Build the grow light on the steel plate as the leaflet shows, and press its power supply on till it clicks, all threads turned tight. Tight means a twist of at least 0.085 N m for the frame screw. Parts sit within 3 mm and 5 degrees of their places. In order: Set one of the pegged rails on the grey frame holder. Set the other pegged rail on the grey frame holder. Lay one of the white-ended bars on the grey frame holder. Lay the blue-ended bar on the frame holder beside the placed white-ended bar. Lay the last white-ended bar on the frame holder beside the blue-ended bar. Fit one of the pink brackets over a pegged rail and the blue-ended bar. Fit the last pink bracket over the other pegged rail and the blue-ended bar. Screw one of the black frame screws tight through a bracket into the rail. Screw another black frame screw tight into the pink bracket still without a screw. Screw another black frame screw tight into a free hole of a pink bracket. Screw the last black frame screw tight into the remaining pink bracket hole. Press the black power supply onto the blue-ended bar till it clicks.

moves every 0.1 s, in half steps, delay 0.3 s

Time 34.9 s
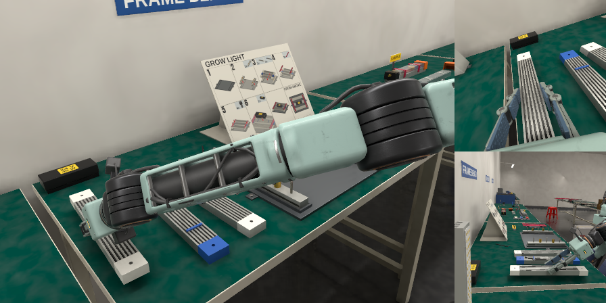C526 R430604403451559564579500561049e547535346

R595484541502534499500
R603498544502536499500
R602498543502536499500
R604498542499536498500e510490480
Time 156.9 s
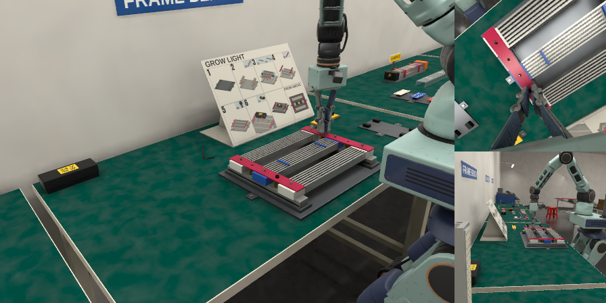C526 R568605511500600499401500486008e556476448

R500508506499622496500
R500508506499622496500e458544488
R502508506499622496500e460546486
R501508504501620496500e464544486
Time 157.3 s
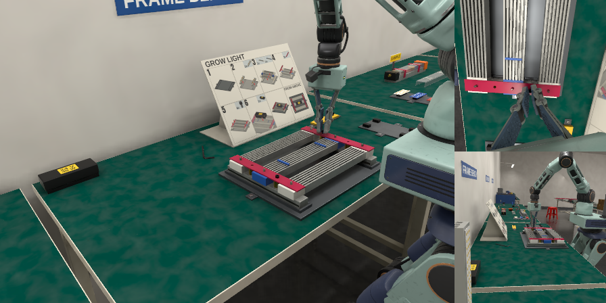C526 R568605511499600499427500568008e548483444

R501508504501620496500e467542488
R501508504499620496500e469542489
R501508504499620498500e472544490
R503508503499620498500e474540492
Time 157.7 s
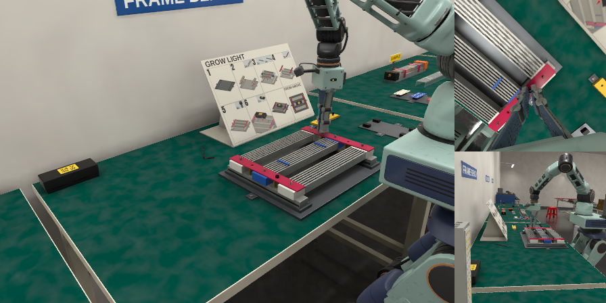C526 R568605511499600499508501600008e540491441

R501508504499622496500e474540492
R501508502499622496500e476542491
R501508502499618496500e479540492
R501508502499610498500e484536495
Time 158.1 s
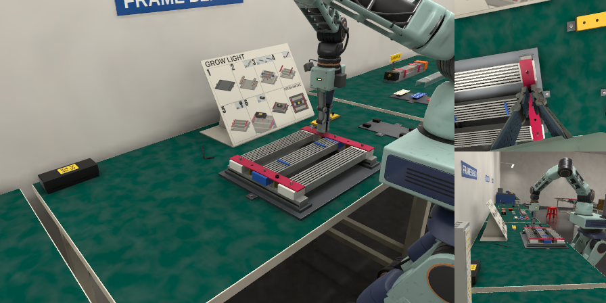C526 R568605511499600500589501546008e535498439

R501508502499570498500
R499508503499528498500
hold
hold
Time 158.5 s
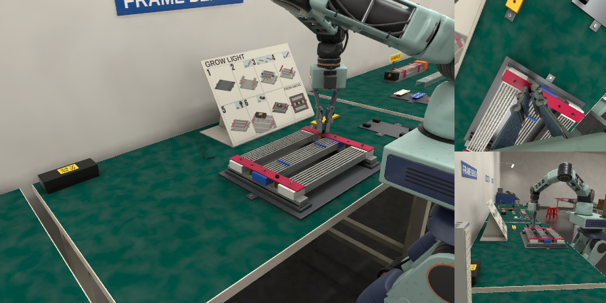C526 R568605511499600501599501485008e532505437

R499508503500500500510
hold
hold
hold
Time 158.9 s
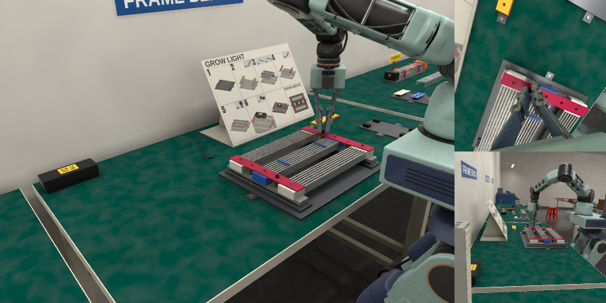C526 R568605511500600500599500483008e532505437

R501508502500492500500
R501506502501450502500
R501506502503406501500e510478505
R500506500503384501500
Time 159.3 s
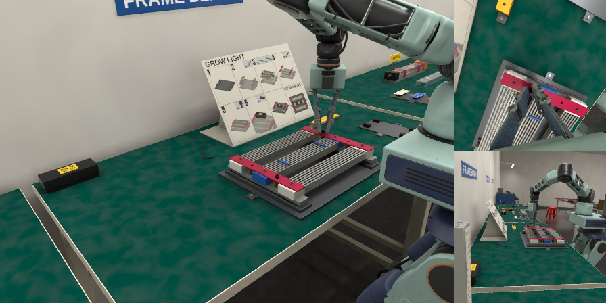C526 R568605511500600500599500485016e532505438

R498506501503380501500e517470507
R500504500501380502500
R502504499501378502500e521468512
R502504499501380502500
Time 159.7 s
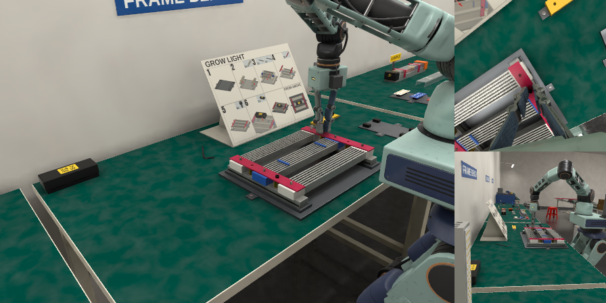C526 R568605511499600500574500568017e535498439

R498500501503380501500
R497500499503382501500e526466508
R500500500501382502500
R500498500501380502500
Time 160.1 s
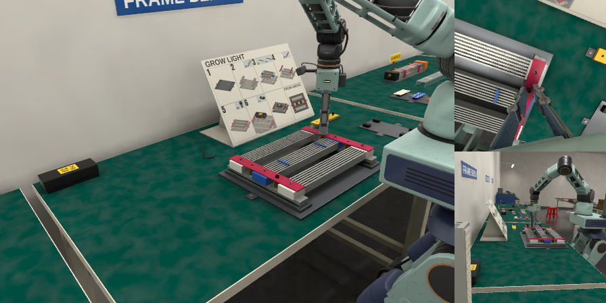C526 R568606511500600500503500600018e541491442

R500498500501380502500e532466513
R500500500501382502500
R498500501501380502500
R500500500501380502500e538468515
